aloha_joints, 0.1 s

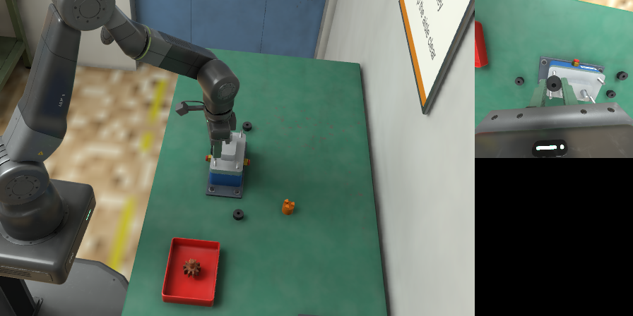R joints -37 35 91 0 54 -160, 471 233 145, 0 0 -100, -30 95 0, 26. Torso joints 513. Base. Camera 591 -696 1175, -4 66 -75, 99 14 6
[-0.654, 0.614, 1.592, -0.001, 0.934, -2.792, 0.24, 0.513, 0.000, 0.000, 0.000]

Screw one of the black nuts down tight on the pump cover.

[-0.654, 0.635, 1.602, 0.005, 0.902, -2.798, 0.00, 0.513, 0.000, 0.000, 0.000]
